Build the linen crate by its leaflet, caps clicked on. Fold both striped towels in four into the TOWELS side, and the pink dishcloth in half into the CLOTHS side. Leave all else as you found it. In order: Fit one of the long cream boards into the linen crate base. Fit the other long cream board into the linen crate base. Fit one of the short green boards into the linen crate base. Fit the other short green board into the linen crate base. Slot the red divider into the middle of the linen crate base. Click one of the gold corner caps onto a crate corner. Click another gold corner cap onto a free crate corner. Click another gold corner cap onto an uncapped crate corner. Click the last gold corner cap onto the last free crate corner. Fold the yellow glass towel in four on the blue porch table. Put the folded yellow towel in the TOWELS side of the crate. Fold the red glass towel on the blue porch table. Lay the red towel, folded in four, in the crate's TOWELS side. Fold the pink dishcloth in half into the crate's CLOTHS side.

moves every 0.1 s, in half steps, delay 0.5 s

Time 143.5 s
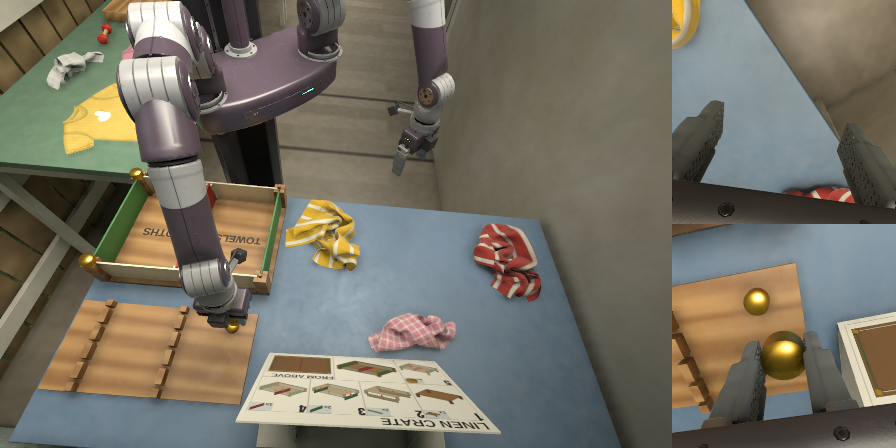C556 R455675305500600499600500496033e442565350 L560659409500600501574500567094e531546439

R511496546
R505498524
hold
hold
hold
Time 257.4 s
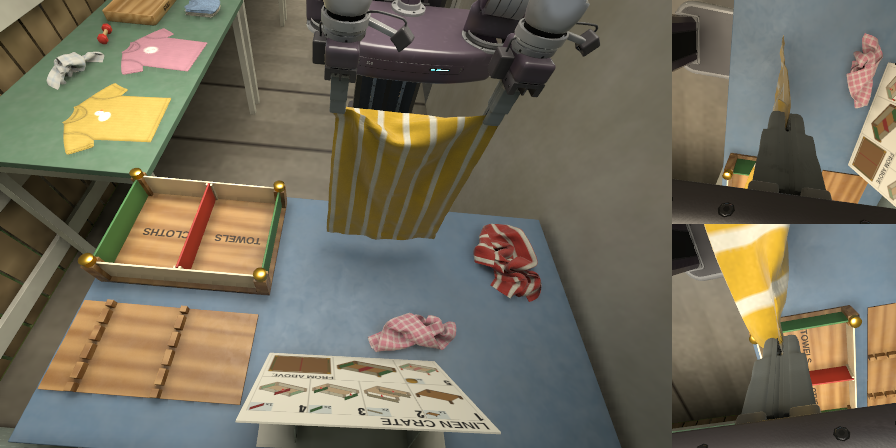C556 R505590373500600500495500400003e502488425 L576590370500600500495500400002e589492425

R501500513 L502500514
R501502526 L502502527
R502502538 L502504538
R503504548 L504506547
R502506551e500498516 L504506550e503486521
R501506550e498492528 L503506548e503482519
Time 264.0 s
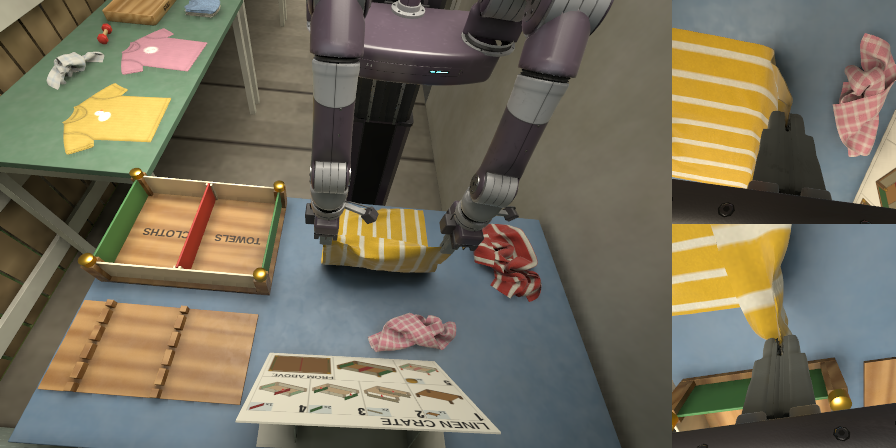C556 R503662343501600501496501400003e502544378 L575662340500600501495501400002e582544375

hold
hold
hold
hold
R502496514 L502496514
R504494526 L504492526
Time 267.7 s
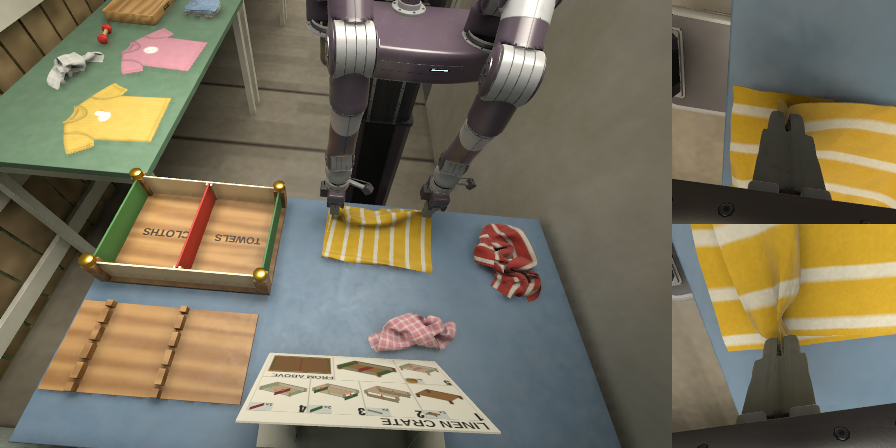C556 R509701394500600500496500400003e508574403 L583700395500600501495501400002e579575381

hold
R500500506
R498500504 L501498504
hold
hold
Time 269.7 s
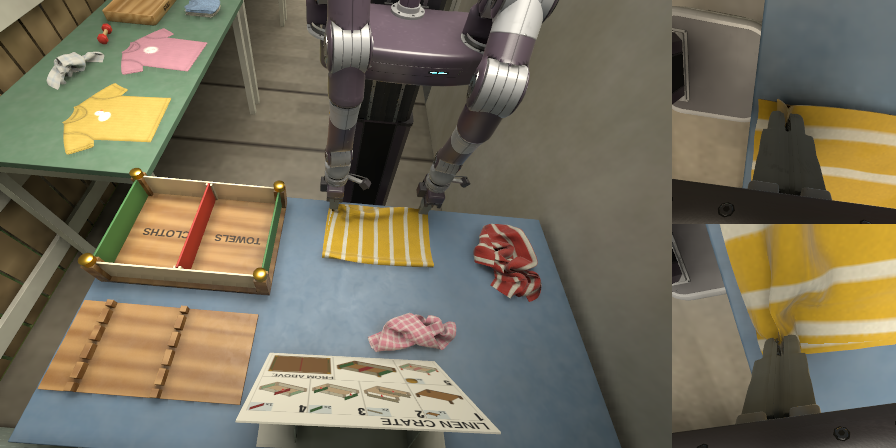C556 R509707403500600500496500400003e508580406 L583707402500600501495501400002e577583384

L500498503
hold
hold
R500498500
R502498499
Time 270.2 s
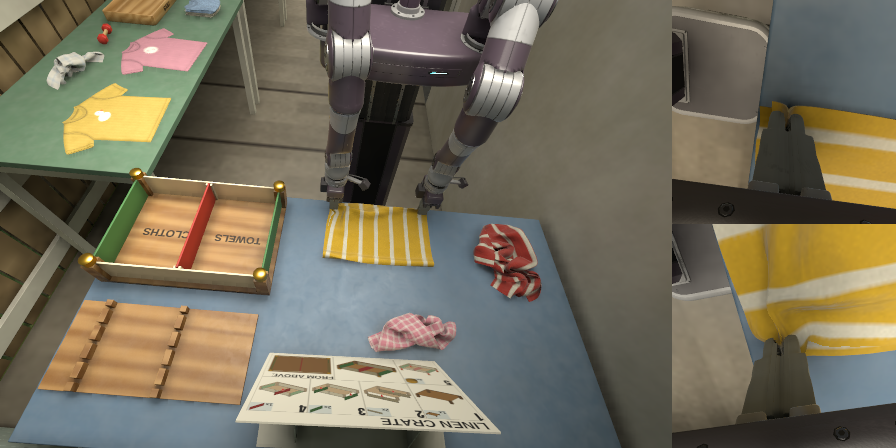C556 R509709405500600500496500400003e509582404 L583709403500600501495501400002e578585384

hold
hold
hold
R500498503500500500539 L500500503500500500540
hold
L500498500
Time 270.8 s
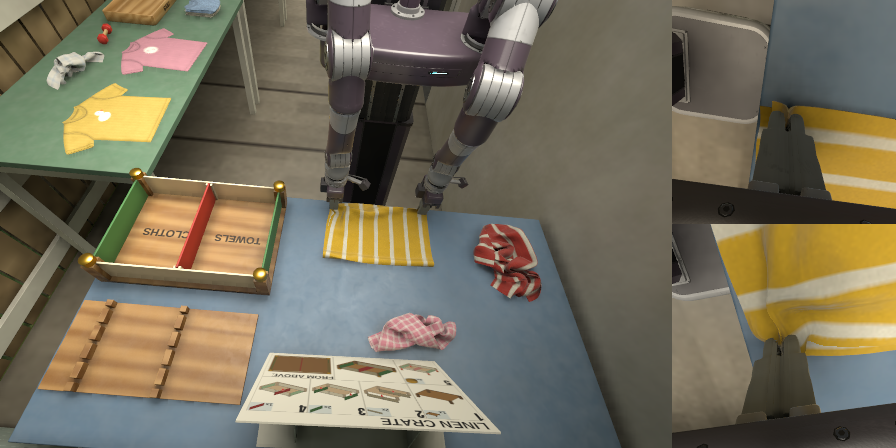C556 R509709404500600500496500400003e509582404 L583708403500600501495501400002e577584384

R500500500 L500498500
hold
hold
hold
hold
R503478503499496498500 L498478501500504500500
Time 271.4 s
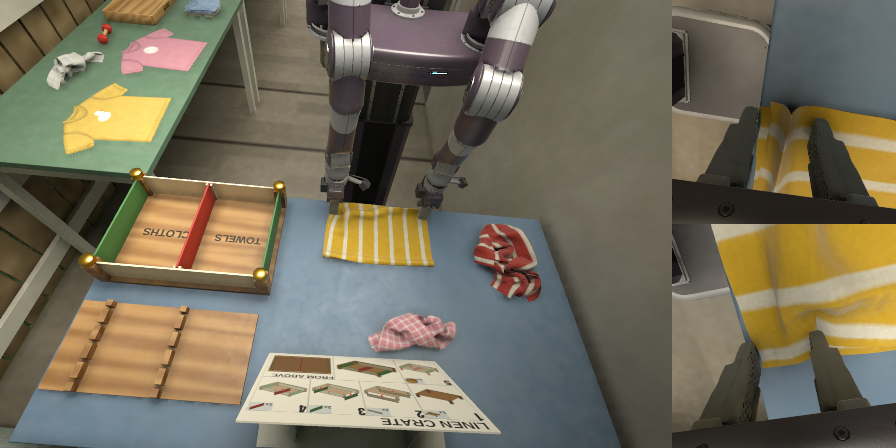C556 R509708405500600500496500400042e509582404 L583708403500600501495501400042e577584384

R503458503499490498500e504460486 L499456498500510500500
R505454503500482500500 L495448494499518498500
R511458504500474500500 L490452485500526500500
R517466504500470500500 L483464475500530500500
R524470503500468500500 L478474466500532500500
R528478505500468500500e533480489 L475484463500532500500
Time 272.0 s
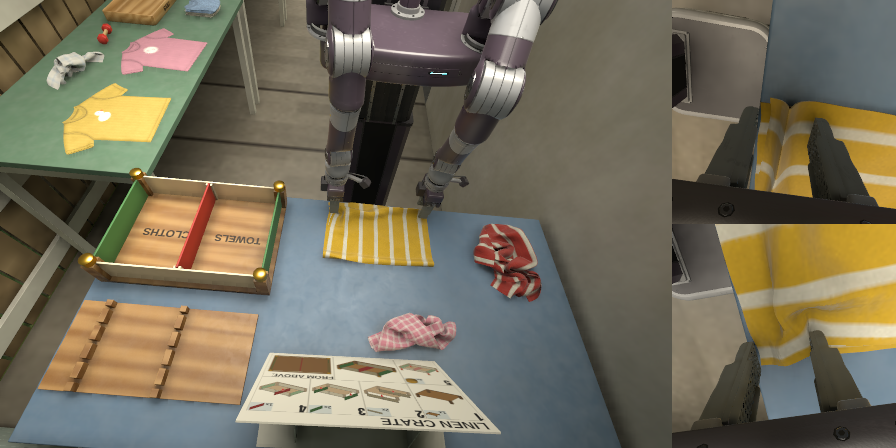C556 R510704405501600500500500400042e509577403 L583704403500600501491501400042e577580384

R530486503500468500500 L478490466500532500500
R530490503502468499500 L480492465500532500500
R527490503502468499500 L479492467500532500500
R525492504500468500500 L477490467498532501500
R524494506500468500500 L477492467498532501500
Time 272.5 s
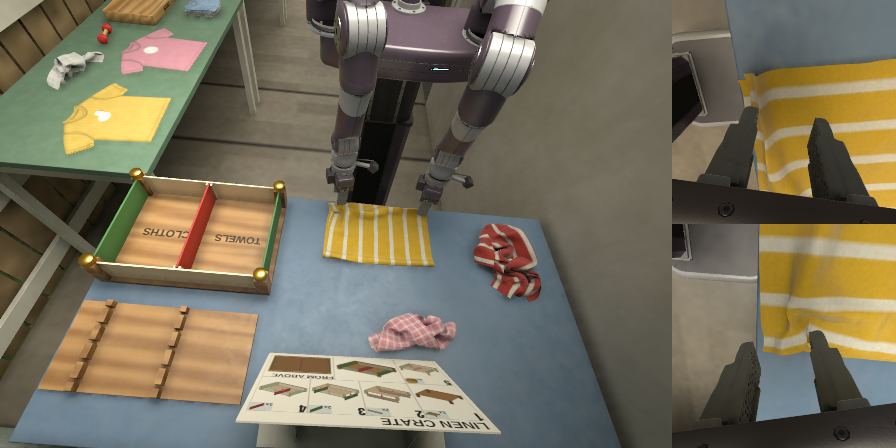C556 R515695405501600500527499404042e515568402 L578695396500600501464501407042e573569383

R525494504499470498500 L477494467500530500500
R527496503499470498500 L475496469500530500500
R525498502500468500500 L474498467500532500500
R524500503500468500500 L472500471500532500500
R525500502500468500500 L469502471500532500500
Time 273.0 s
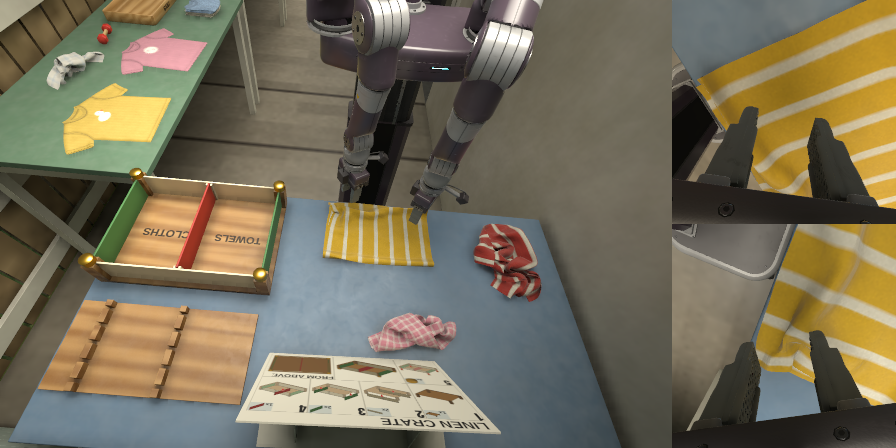C556 R523693406500600500556500417042e523566403 L572693386500600500437500423042e570566382

R527502500500470500500 L468504472498530501500
R527504500502470499500 L469504474500530500500e489512509
R527504503500468497500 L466504471500532500500e491514514
R527504503499468498500 L464504471500532500500
R525504502500468500500 L465504472498532501500
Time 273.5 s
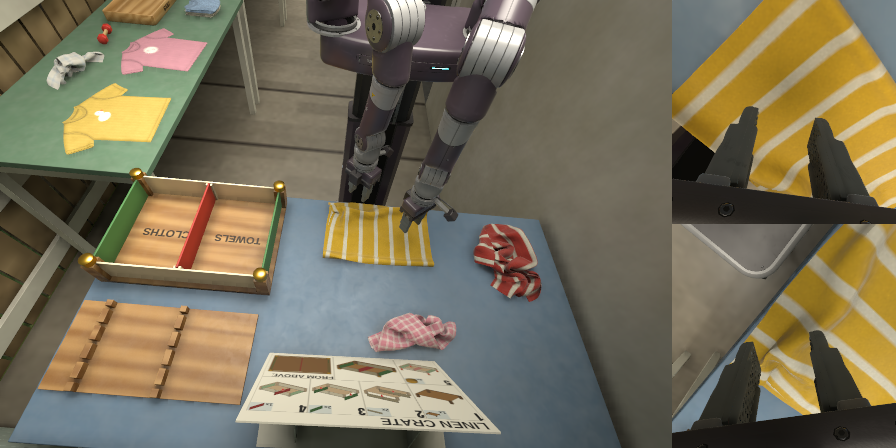C556 R530693406500600500578500438042e530566406 L564693376500600501416501446042e565566382

R525506502500470500500 L466506474498530501500
R527506500500470500500 L466506474500530500500
R527506500500468500500 L466506471500532500500
R525504502499470498500 L468506472498530501500
R520504504500476500500 L474504480498524501500
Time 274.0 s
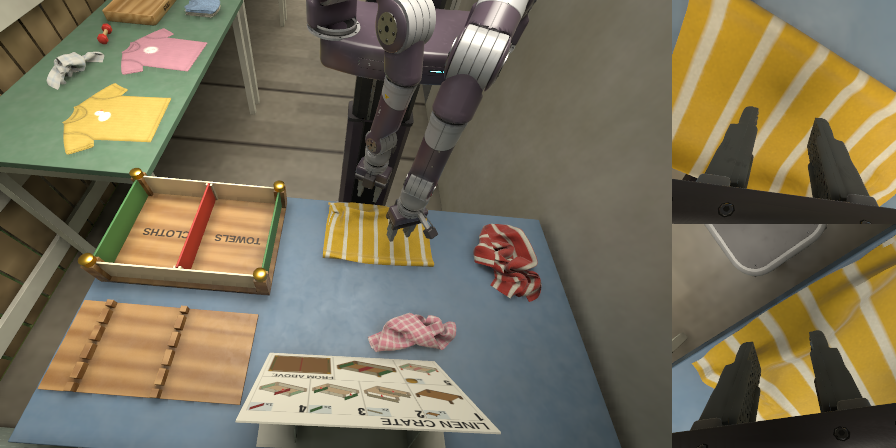C556 R538694406501600500594499465042e535568409 L555695368500600500404500474042e562570384

R513502502500484500500 L481502487500516500500
R507500502499492498500
L497498500500502500500
R498498501500500500500 L500498500
hold
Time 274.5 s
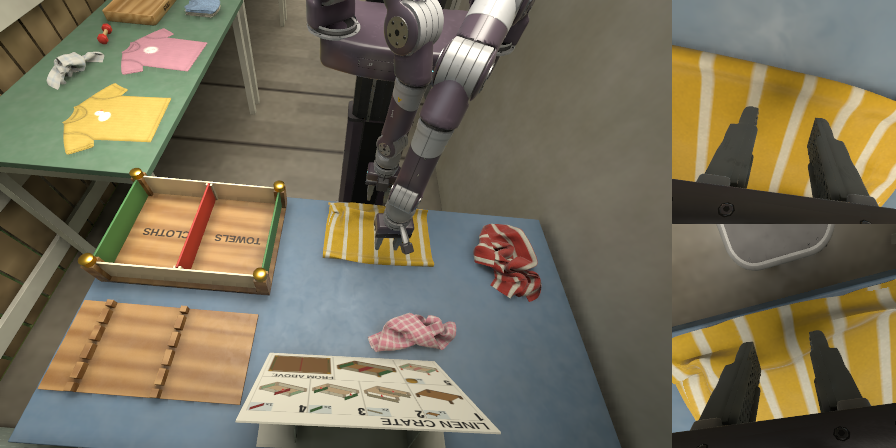C556 R545696406500600500600500492042e539570411 L546697361500600500400500502042e558575384

R500500503
hold
hold
L500498500
hold
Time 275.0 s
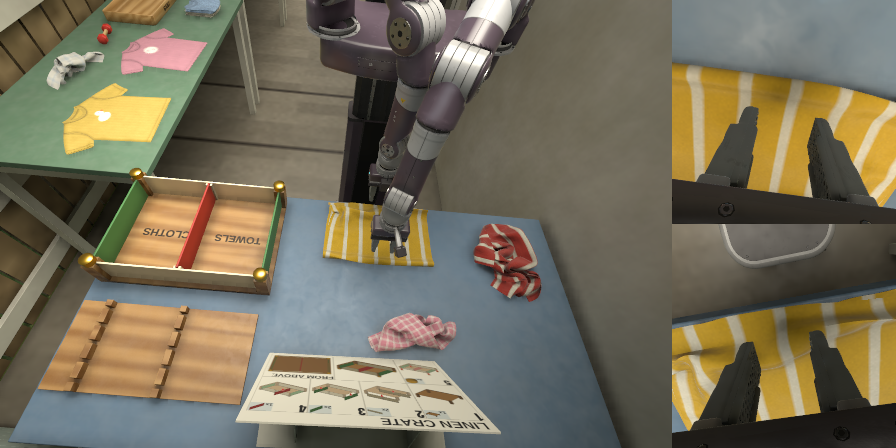C556 R546696406501600500600499496042e540570411 L545697360501600501400501505042e558576384

hold
hold
hold
hold
hold
hold
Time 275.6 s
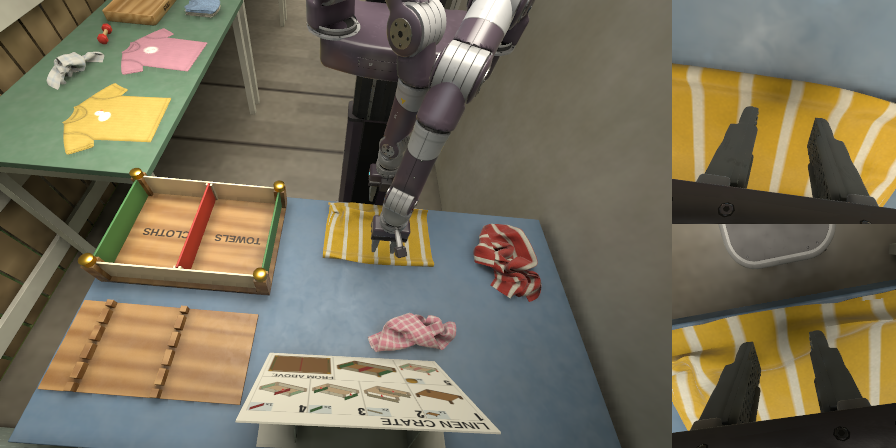C556 R546696406501600500600499495042e540570411 L545697360501600501400501505042e558576384

hold
R499506493 L498506501
R500516484 L497518500
R501526477 L496528498
R500532476 L496534498
R500530484 L497528500
R505520490 L498520504
L498510507
R506498492
R506496492
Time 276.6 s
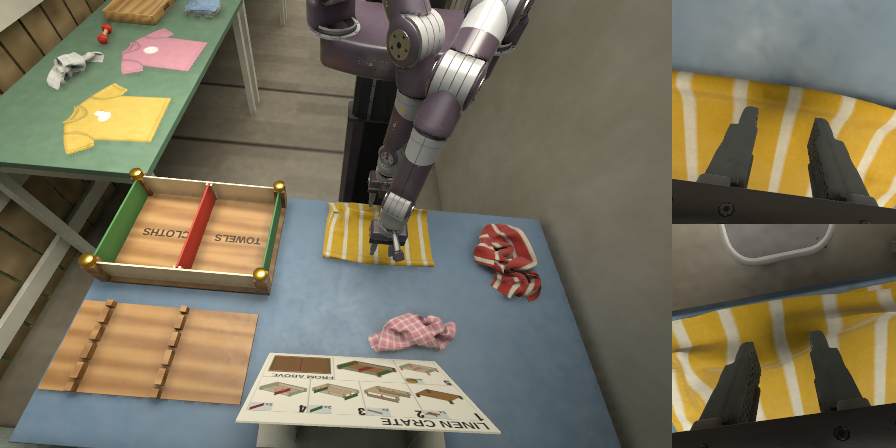C556 R545702402500600501600500496042e540576407 L544703358501600501400501505042e558583385

hold
hold
R506500492 L502506509
R508504493 L502510509
R508506493 L499512508
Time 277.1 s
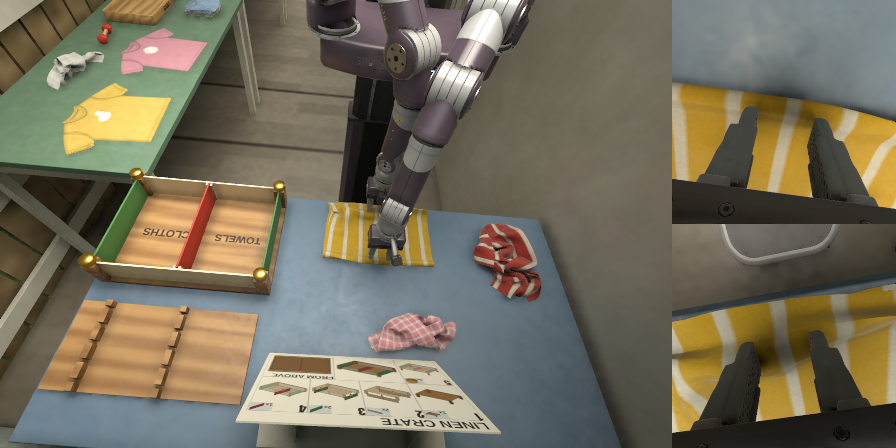C556 R545705402500600501600500496042e540579406 L544705358500600500400500505042e559586385

R506506492 L499512508
R508504491 L502512509
R508506491 L502514511
R509506489 L501514510
R509504489 L501514510
R500498503500500500500 L500498503500500500500
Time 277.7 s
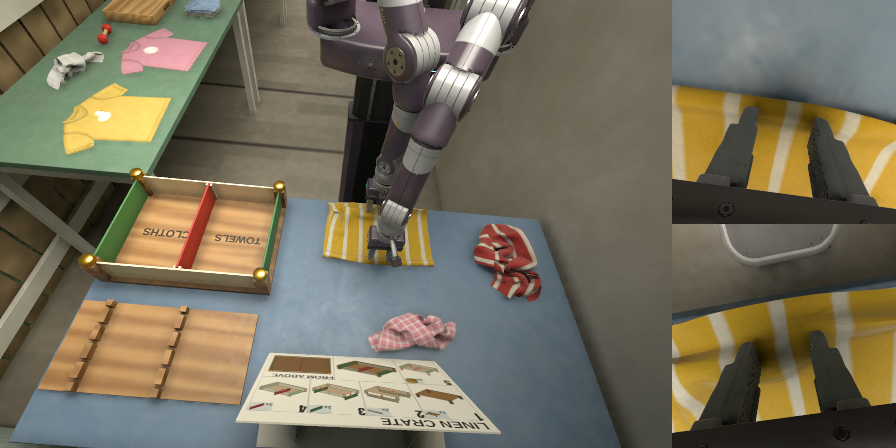C556 R545708402500600501600500496042e540581407 L544707358500600500400500505042e559588386

hold
hold
hold
hold
R502498499
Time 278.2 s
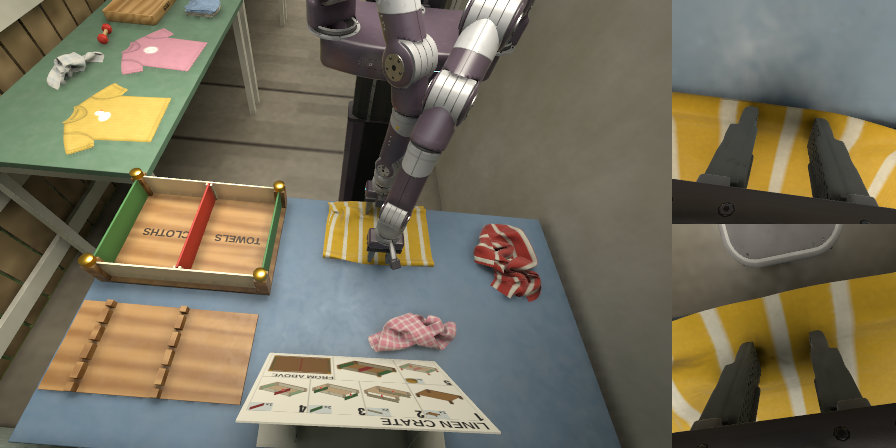C556 R544710402500600502600500495042e540583406 L544709358500600500400500504042e559590386

R502500499 L498500501
R502502499 L500502503
R502502499 L501504504
R502502499 L500506503
hold
L500502506
hold
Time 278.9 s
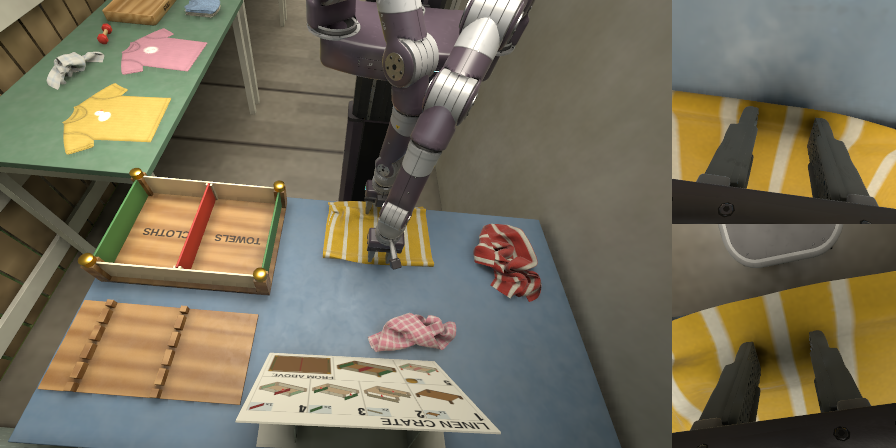C556 R544710403500600502600500496042e540584406 L544709357500600500400500504042e559590386

hold
R505500496499500498490 L500500506500500500490
R505500496499500498490 L500504506500500500490
R503500497498500501490 L500504506500502500490
R506500495498500501490 L502508509502502499490
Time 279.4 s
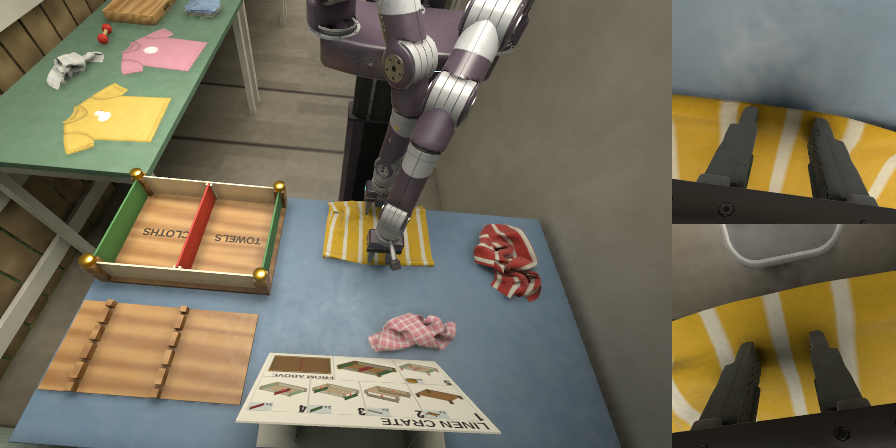C556 R544710403500600502600500496042e540584406 L544710357500600500400500504042e559591386

R503502497499500498490 L500506503500500500490
R502502499499500498490 L500506506500500500490
R505502496500500500493 L501506507502500499490
R503502497500500500493 L500508506500500500490
R500500500500500500494 L501500502500500500494
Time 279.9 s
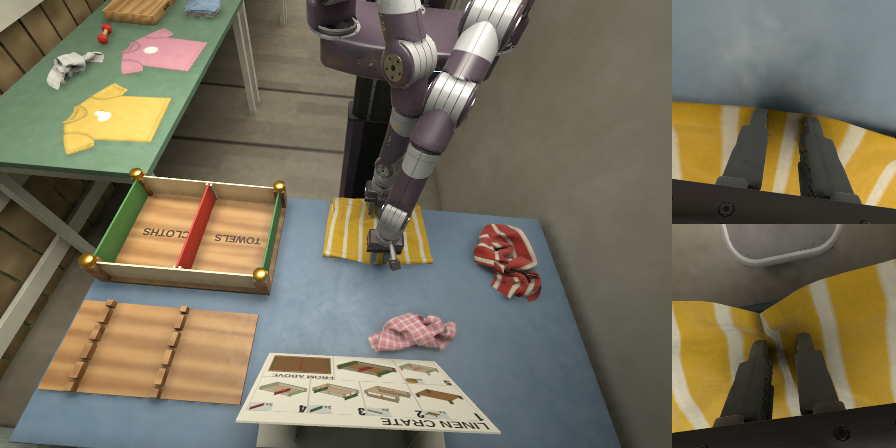C556 R544710403500600501600501496022e540584407 L544711357500600500400500505022e560592387

L501498502500500500494
L498500501
hold
R503502497
hold
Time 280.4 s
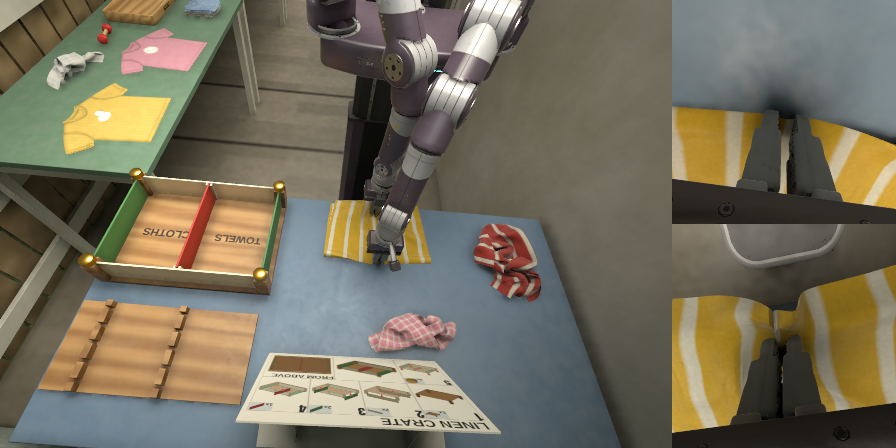C556 R544710403500600502600500496006e540584406 L544711357500600500400500504001e560592387

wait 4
R502498499499500498537 L501496502500500500538
R500496500 L503494500
R497496503
R498494504 L503494503
R498482504498502501500 L504480505
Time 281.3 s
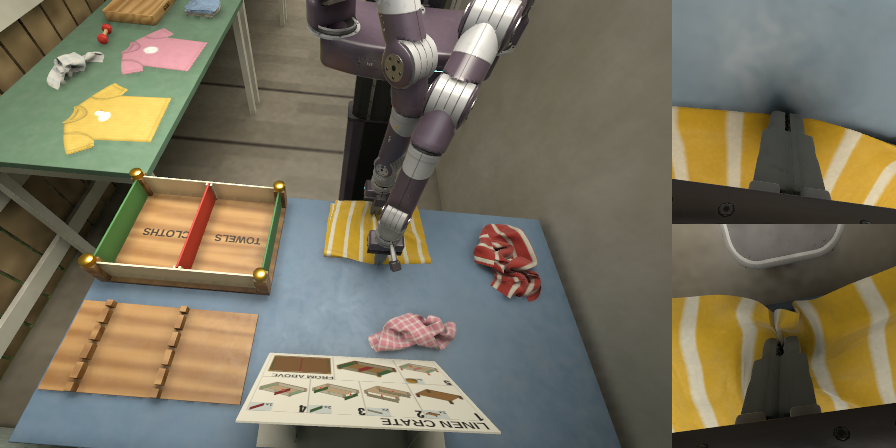C556 R544710403500600502600500496003e540584406 L544711357500600500400500504002e560592387

R493468504496506501500 L510466505500496500500
R480456507497516500500 L529454512500488500500
R468452512497524500500 L546448519502482499500
R467462511498528501500 L550456523502476499500
R470474508500530500500 L548468530500470500500
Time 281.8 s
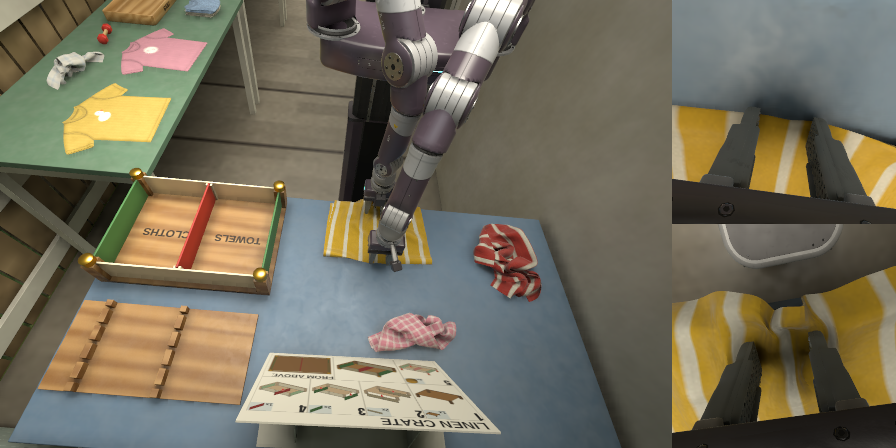C556 R544709403500600501600500495040e539582408 L545709357500600500400500504040e560589386

R470480508500530500500 L543480534500468500500
R470484505500530500500 L539490535502470499500
R473490505501530502500 L536494535502470499500
R476494505501528502500 L535492533500470500500
R477494507500530500500 L533492535500470500500
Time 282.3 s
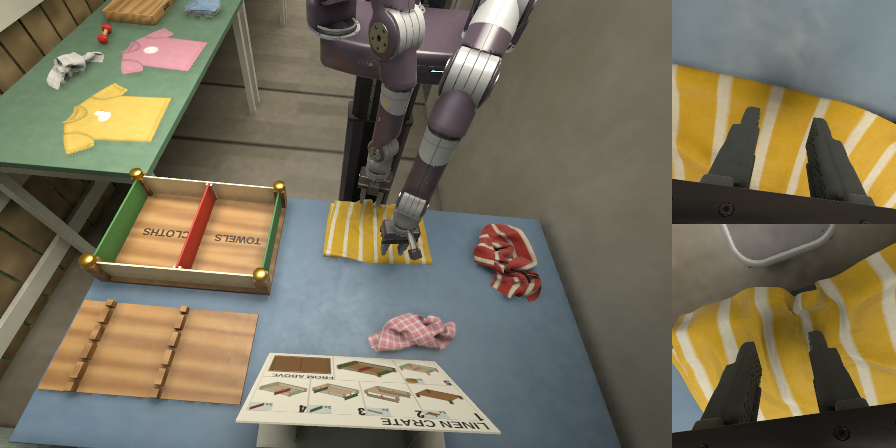C556 R537698405500600499597499476040e530572414 L554698361500600500401500488040e564573382

R478492506498530501500 L533494535502470499500
R480494504500530500500 L536494535502470499500e516492491
R481496506500530500500 L535494533500470500500
R483496505500528500500 L532494533500470500500
R481496503500530500500 L530494535500470500500
